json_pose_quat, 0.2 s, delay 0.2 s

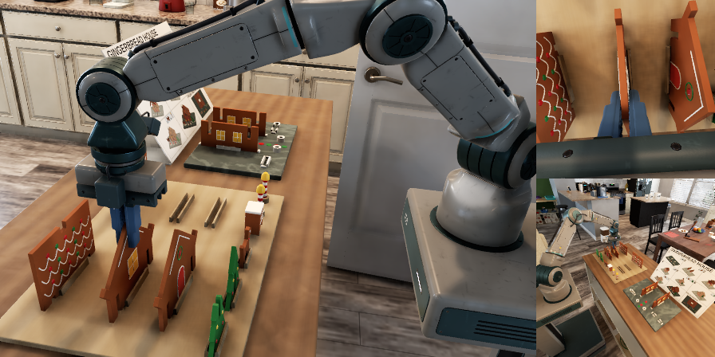R 628 254 109, 0 0 -100, -100 1 0, 6. Base. Camera 363 773 513, 11 -88 -47, -99 -15 6
{"arm": {"position": [0.628, 0.254, 0.109], "rotation": [0.001, 0.703, -0.711, 0.001], "gripper": 0.006}, "base": [0.000, 0.000, 0.000]}

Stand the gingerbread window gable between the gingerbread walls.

{"arm": {"position": [0.629, 0.241, 0.135], "rotation": [0.000, 0.703, -0.711, 0.002], "gripper": 0.000}}
